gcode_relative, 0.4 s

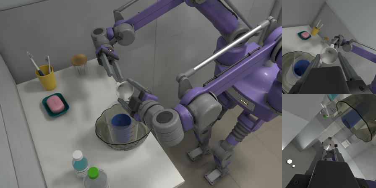R 603 -103 230, 18 98 2, -71 14 -69, 36. L 610 -5 244, 3 -95 -33, -63 -27 73, 60. Camera 831 492 827, -33 -59 -74, -87 49 0

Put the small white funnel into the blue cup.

T1 G91 G1 X-13.0 Y-67.3 Z9.4
T2 G91 G1 X7.0 Y2.5 Z-0.8 A16.3 B-1.3 C3.4 S58.0
